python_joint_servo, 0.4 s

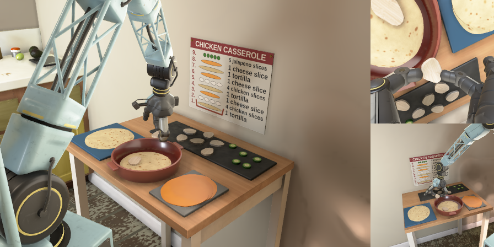R joints 8 31 20 107 -5 34 -34, 730 124 933, 15 15 -98, 67 71 21, 33, tips 0 -31 157, 30 109 169, 0 26 160, -30 109 169. Torso joints 458. Base. Camera -273 -534 1496, 80 44 -40, 49 -87 2
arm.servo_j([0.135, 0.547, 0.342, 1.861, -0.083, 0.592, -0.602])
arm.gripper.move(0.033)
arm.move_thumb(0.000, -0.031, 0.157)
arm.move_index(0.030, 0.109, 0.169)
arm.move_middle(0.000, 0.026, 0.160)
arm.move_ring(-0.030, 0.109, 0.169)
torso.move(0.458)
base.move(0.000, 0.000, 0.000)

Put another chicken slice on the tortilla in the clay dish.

arm.servo_j([0.097, 0.441, 0.273, 2.115, -0.019, 0.359, -0.391])
arm.gripper.move(0.029)
arm.move_thumb(0.000, -0.029, 0.158)
arm.move_index(0.030, 0.124, 0.158)
arm.move_middle(0.000, 0.024, 0.160)
arm.move_ring(-0.030, 0.124, 0.158)
